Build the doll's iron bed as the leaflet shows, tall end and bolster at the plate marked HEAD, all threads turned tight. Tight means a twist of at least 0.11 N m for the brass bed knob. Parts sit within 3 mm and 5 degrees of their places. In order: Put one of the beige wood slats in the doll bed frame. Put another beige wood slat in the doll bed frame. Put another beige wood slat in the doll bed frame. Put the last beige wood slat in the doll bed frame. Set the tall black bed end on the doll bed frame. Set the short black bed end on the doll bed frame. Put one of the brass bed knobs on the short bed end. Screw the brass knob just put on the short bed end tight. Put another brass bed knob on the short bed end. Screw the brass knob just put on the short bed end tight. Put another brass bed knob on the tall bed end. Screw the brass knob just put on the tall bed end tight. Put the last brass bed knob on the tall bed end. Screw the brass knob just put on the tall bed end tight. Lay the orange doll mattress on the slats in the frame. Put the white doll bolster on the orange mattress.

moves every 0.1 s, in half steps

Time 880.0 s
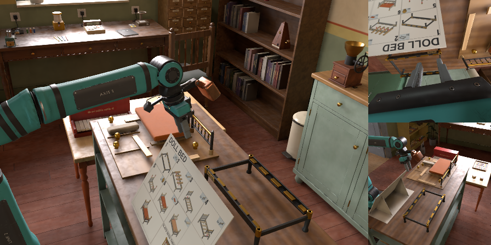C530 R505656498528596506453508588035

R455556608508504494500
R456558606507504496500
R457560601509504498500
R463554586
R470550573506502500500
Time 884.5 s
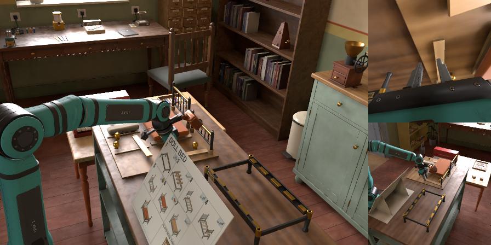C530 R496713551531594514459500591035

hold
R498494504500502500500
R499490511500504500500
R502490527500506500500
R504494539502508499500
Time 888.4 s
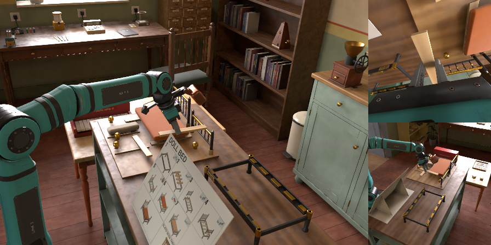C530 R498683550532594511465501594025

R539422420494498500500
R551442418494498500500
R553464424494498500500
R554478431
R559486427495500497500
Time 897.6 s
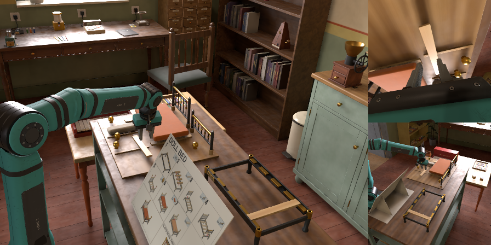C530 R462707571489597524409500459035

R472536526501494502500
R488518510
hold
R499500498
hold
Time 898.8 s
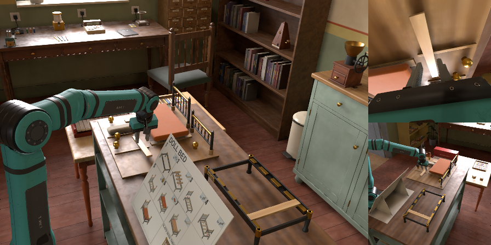C530 R459713574488596524410500456035

R497506500
R494516502
R491528508
R492534512
R492532512
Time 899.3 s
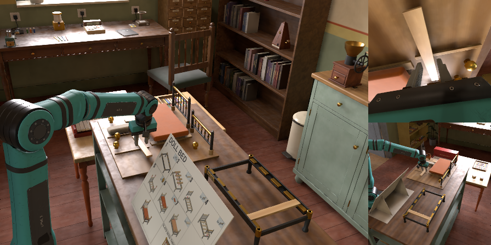C530 R458717576488596524410500456035

R495524510
hold
hold
R499498498
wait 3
R500498497500500500465
hold
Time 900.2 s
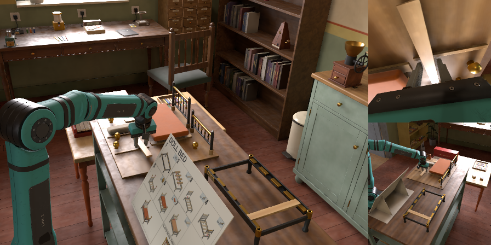C530 R457721577488596524410500456035

hold
hold
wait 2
R499484498
R500468497
R500442494
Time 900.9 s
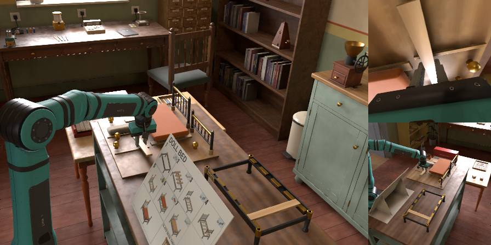C530 R457719577488596523410500456025

R504422492500502500500
R512398487500506500500
R522386479500510500500
R540386466502516499500
R554392452502520496500
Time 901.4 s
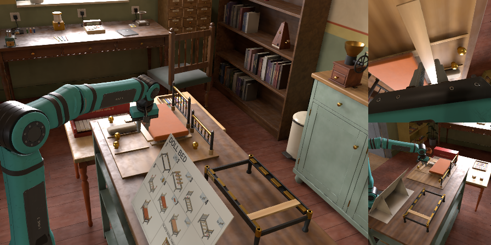C530 R460700575489596524408500460025

R569408439502528496500
R580426430502532496500
R590446424500536494500
R596458419500538494500
R598468415499540493500
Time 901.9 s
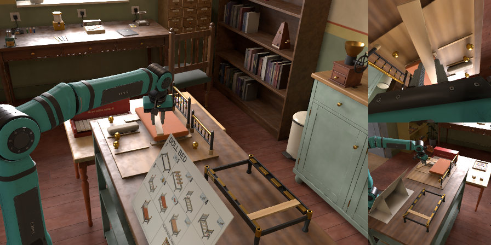C530 R480681559499596527401503486025

R600474413499540493500
R600480413499540493500
R601484412499540493500
R601488412499542493500
R600490410499542493500
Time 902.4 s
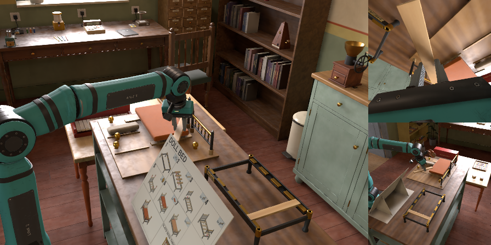C530 R503677540511596526402507518025

R601494412499540493500
R601498412496540493500
R601502409496540493500
R600506410496542493500
R600508410496540493500
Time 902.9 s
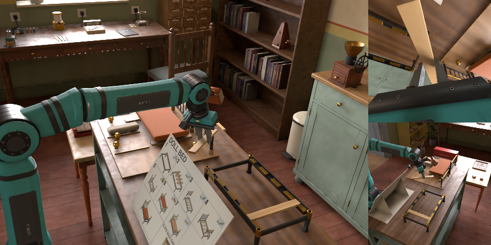C530 R524676522522596520411511545025

R600512410495540494500
R600516410495540494500
R600522410495542494500
R598526412495540494500
R597530413496540495500
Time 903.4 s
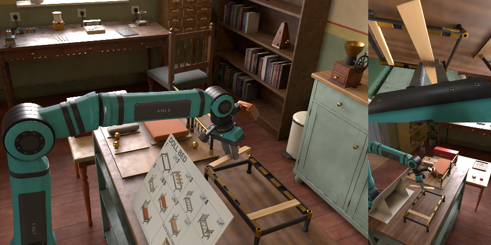C530 R549681500531595508433515573025

R594538416496538495500
R592546423496536495500
R581558434495530497500
R568568450495524497500
R545562470496516498500
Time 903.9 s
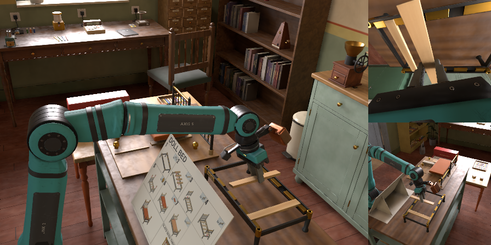C530 R569692484533594497455519587025

R525546487497508497500
R509524498
hold
hold
hold
hold
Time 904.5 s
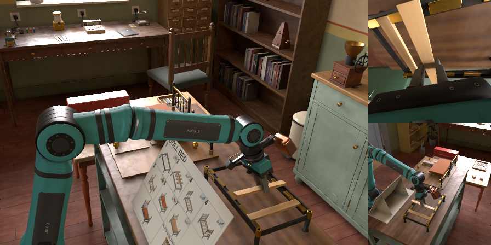C530 R573699482534594495458520589025

hold
R496498501
R495498504
hold
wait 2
R499502498
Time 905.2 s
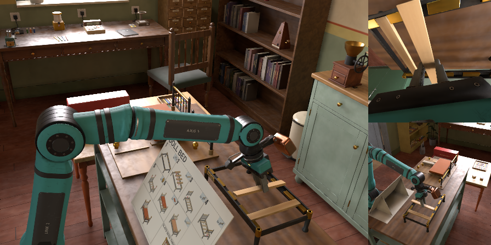C530 R572699482534594495458520589025

R500510497
R502518499
R503520500
R506516500
R507512502
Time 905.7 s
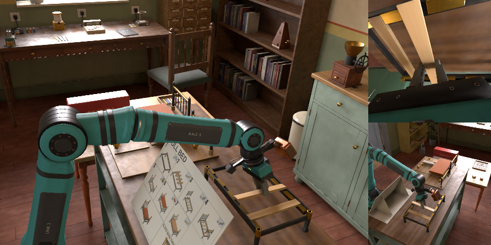C530 R573703482534594495458520589025

R505510503503500495500
R501508504505500490500
R495504504
R494502505
R495504504511500504500
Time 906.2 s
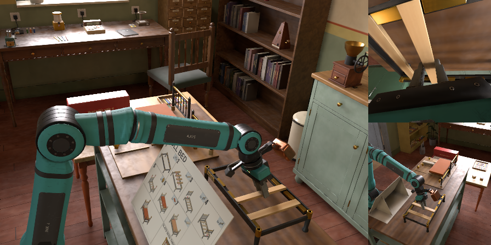C530 R574705483538593497459519589025

R497506503521500509500
R497506500529500512500
R497506500527500511500
hold
R497500500508500504500
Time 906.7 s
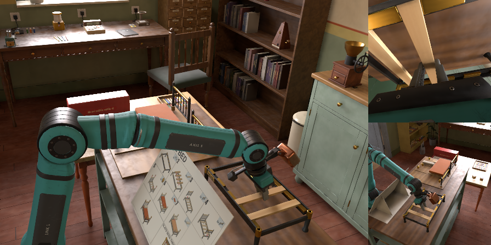C530 R574707483531594513458501591025

hold
hold
hold
R497496500500500500510
hold
hold
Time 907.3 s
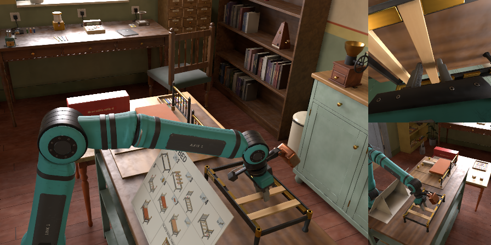C530 R574707483530594514458500591035

hold
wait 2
R493486498
R489474496
R482454497
R473444502
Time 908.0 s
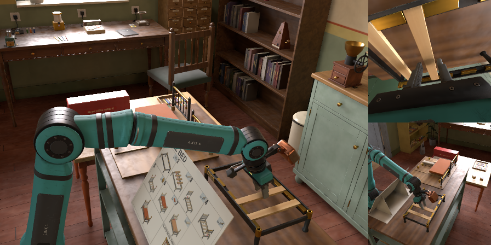C530 R572702483530594514458500591035

R453440522
R432444547
R417458570
R412474582
R415490588
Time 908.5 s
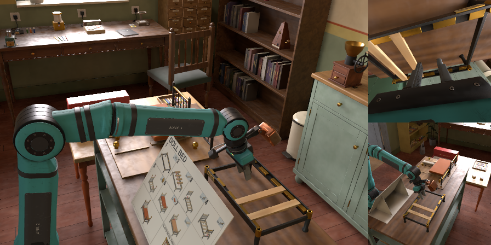C530 R556693495530594514458500591035

R416498592502500499500
R417506594
R417508594
R418508595
R418508595
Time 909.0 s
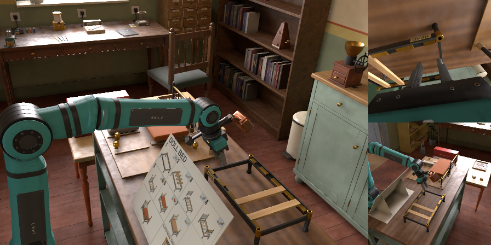C530 R537694517531594514459500591035

R418508595
R417508594
R417508594502500499500
R417510594
R418510595
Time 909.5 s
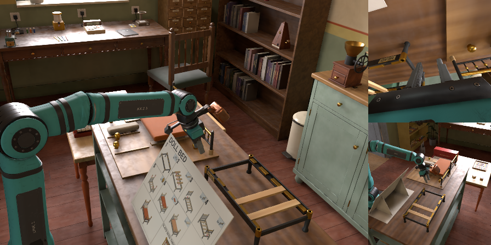C530 R518697538532594514459501591035

R418510595
R420510594
R418508592
R418508592
R420508594
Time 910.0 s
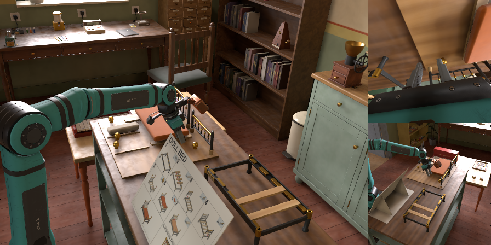C530 R500699560532594514459501591035

R420508594
R420508594502498499500
R418510592
R418508592
R418508592
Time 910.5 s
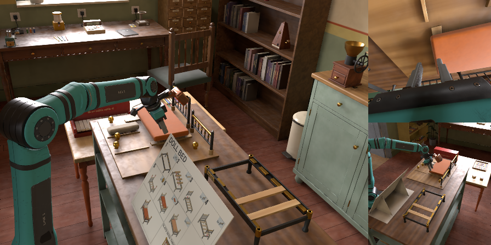C530 R481702582533593514458501591035

R420508594
R418510592
R420510594503500500500
R420508591
R420508591
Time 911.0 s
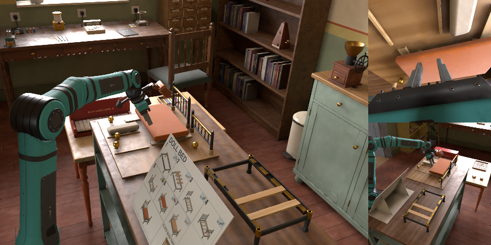C530 R462705603533593515458500591035

R420508591
R420510594
R423512594
R424516593
R433522588
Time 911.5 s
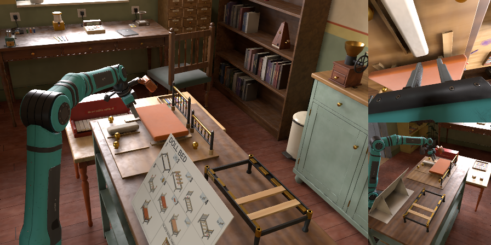C530 R446707623533593515458500591035

R444526579
R465526558
R483522535
R496514514502500499500
R500504503
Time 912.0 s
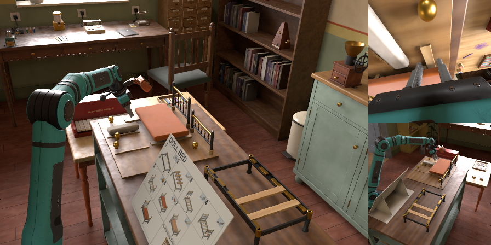C530 R438714636534593515458500591035

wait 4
R502496496
hold
R502496496
hold
hold
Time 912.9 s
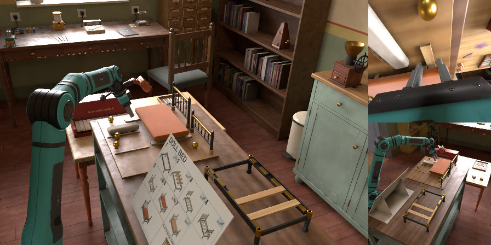C530 R439714636534593515458500591035

R504504499
R511514501
R518526503
R519532504
R517530504
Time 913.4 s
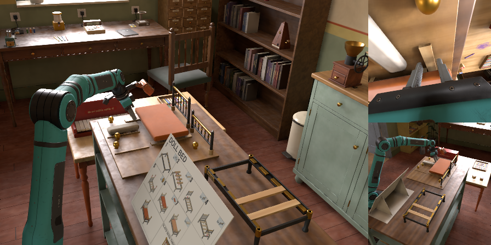C530 R442719637534593515458500591035

R513522502
R507510502
hold
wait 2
R500496497500500500465
hold
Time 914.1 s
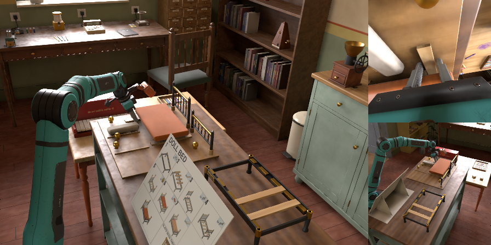C530 R443721637534593515458500591035

hold
hold
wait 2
R499490498
R497486503
R488486520
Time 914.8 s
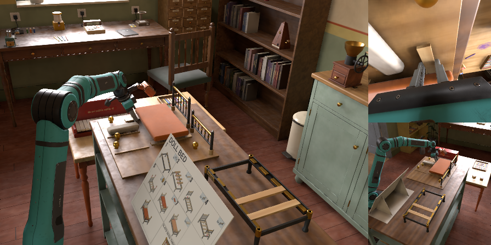C530 R443721637534593515458500591025

R478492539
R473498554
R472498560
R474496556
R478494548
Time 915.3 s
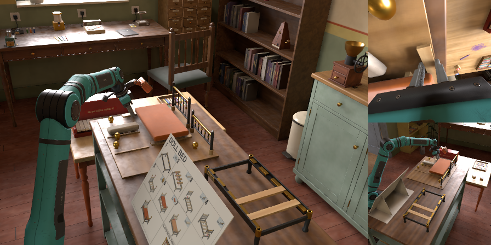C530 R438720649534593515458500591025

R485482529
R493466511
R498434501
R500406497
R504384492
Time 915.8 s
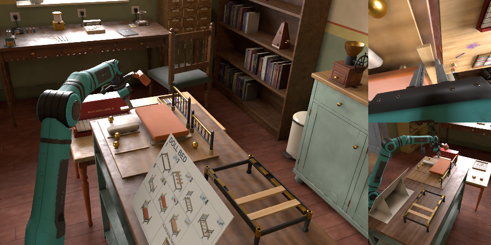C530 R436710653534593515458500591025

R510376484
R518376469
R531384453499500498500
R545402433497500500500
R557422415496500498500
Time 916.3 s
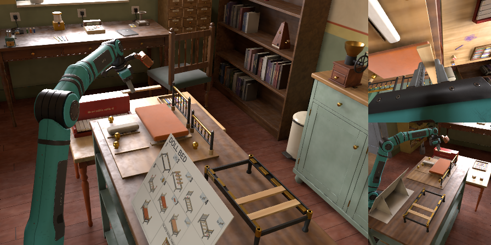C530 R440686647534593515458501591025

R566450402
R568470395496500498500
R573488391
R573500391496500498500
R575506390496500498500
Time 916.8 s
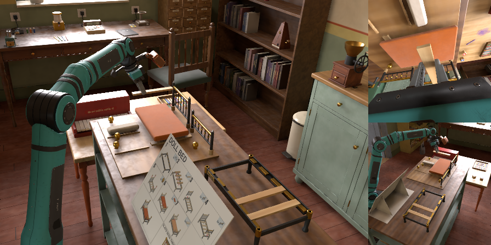C530 R457678623534593512458503591025

R575506390494500500500
R575506390
R573506391496500498500
R573506391496500498500
R573506391496500498500
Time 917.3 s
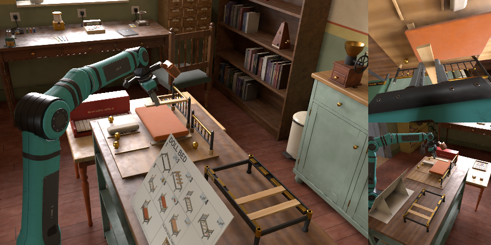C530 R475681598534593509458506590025

R575506390496500498500
R575508390496500498500
R573506388496500498500
R573506391496500498500
R573506391496502498500
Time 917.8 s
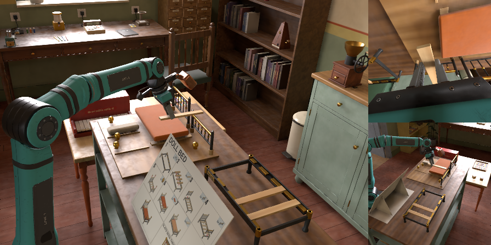C530 R492683574535594507457509590025

R573506391496502498500
R575508390496500498500
R575508390495500497500
R575506390495500497500
R574506393
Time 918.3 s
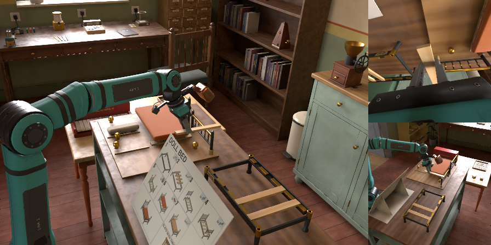C530 R510685550536593504458512590025

R573506391496500498500
R573506391494500500500
R573508391
R574508393496500498500
R574508393495500497500
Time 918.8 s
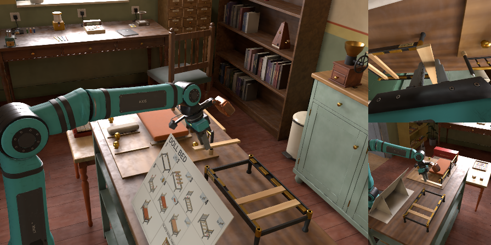C530 R527688525536593501458515589025

R576508391
R574512393495500497500
R573516394494500500500
R571522404
R566528413496502498500
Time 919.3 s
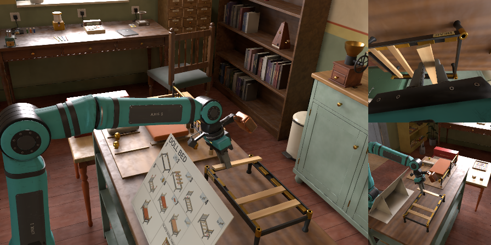C530 R544691501536593498458518589025

R548530439
R528526466
R512516487
hold
hold
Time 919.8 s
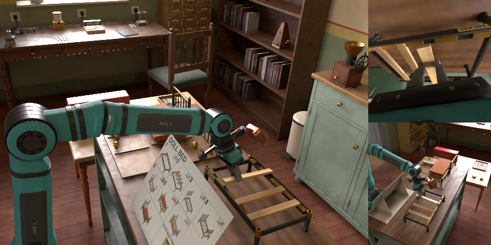C530 R552697493537593497458520589025

hold
hold
hold
R497498503
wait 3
R497504500
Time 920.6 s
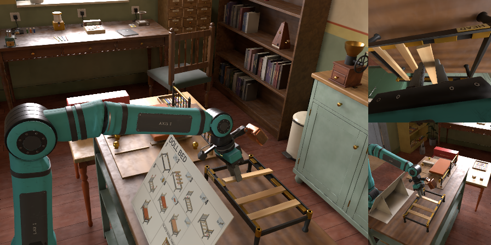C530 R551697493537593497458520589025

R498510501
R501518502
R504520502
R506518500
R507512502
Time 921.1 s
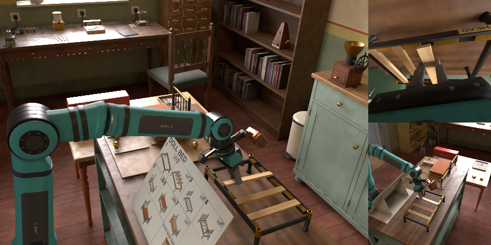C530 R552701494537593497458520589025

R505512503502500496500
R500514503504498492500
R495512504504498492500
R494506505503500495500
R495504504513500502500
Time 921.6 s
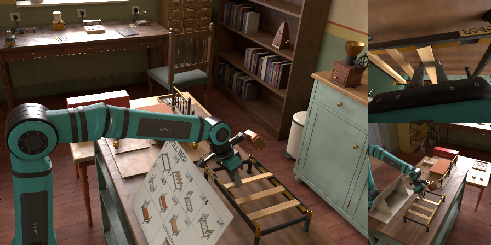C530 R553704494541591499459520589025

R496506501521500509500
R497508500529500512500
R499508498526500512500
R499504498516500507500
R497500500507500502500
